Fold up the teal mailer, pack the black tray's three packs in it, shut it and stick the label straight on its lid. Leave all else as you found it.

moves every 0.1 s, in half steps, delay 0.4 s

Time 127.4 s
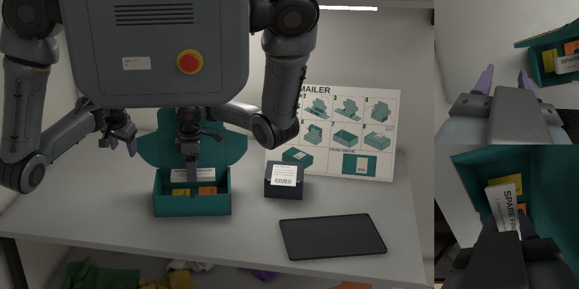C530 R474722591500600499498501600048e531650536 L423702598500592538590517460055e389651494

R502560502
R502550502
R500536500
R500524500
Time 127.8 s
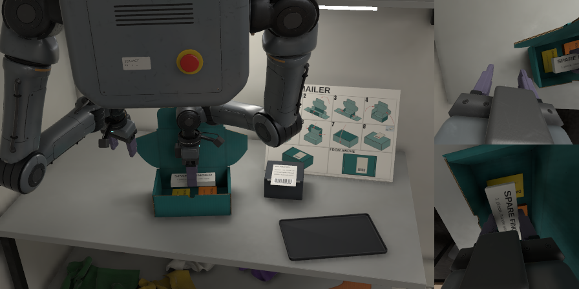C530 R474728591501600499498501600048e533649538 L423702598500592538590517460055e389651494

R498514500500500500512
hold
hold
R500500500
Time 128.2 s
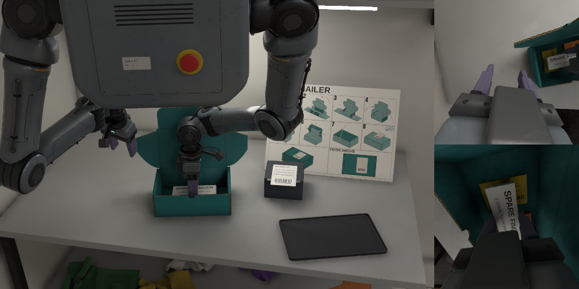C530 R475739592500600499498501600048e534648542 L423702598500592538590517460055e389651494

hold
hold
hold
hold
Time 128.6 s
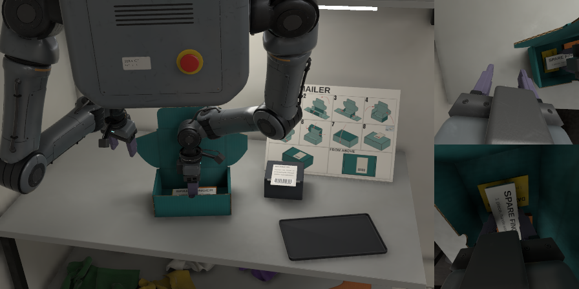C530 R474741592500600499498501600052e533648543 L423702598500592538590517460055e389651494

R500494500
R498458498
R500420500500502502495
R514406502502508502500
R530412504506518502500
R556434509510534506500
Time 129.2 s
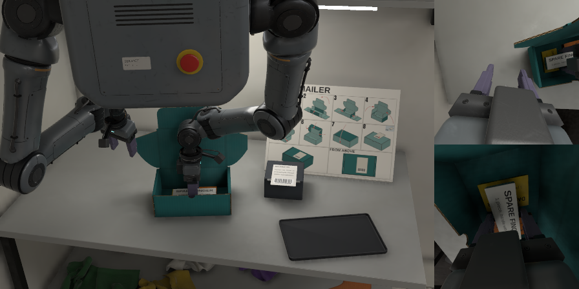C530 R474741592500600499498501600060e533648543 L423702598500592538590517460055e389651494

R580452513514548508500
R596460515516554508500
R594462517518556510500
R592462517518556510500
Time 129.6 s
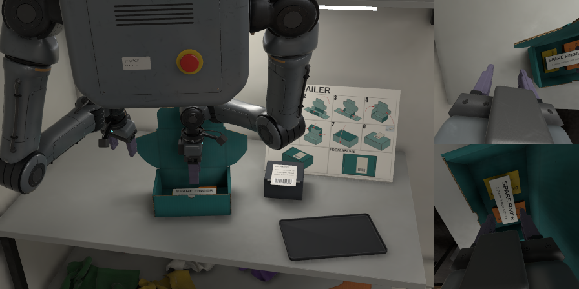C530 R477722592498600502505498600055e534651534 L423702598500592538590517460055e389651493

R592462517518554510500 L504500504
R588464521518554510500 L520502522
R576468531518554510500 L537504545
R539482559516550510500 L545504557
